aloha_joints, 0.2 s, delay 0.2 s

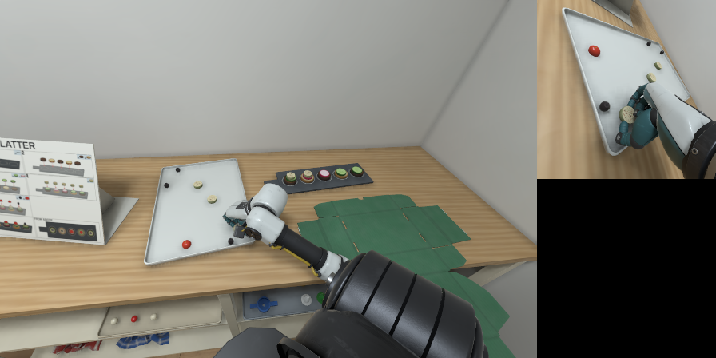R joints -7 33 130 28 -78 12, 399 -296 4, 0 0 -100, 99 17 0, 17, tips 17 24 106, 17 68 107, 6 44 72, -10 40 64, -21 39 58. Torso joints 338. Base. Head -46 40. Camera 69 -66 586, 50 -55 -67, -72 -69 3
[-0.117, 0.576, 2.270, 0.492, -1.360, 0.207, 0.18, 0.017, 0.024, 0.106, 0.017, 0.068, 0.107, 0.006, 0.044, 0.072, -0.010, 0.040, 0.064, -0.021, 0.039, 0.058, 0.338, 0.000, 0.000, 0.000, -0.809, 0.701]

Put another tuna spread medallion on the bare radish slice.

[-0.047, 0.922, 2.215, 0.763, -1.250, 0.340, 0.02, 0.018, 0.029, 0.105, 0.018, 0.062, 0.106, 0.006, 0.044, 0.067, -0.010, 0.040, 0.059, -0.021, 0.040, 0.054, 0.338, 0.000, 0.000, 0.000, -0.808, 0.701]
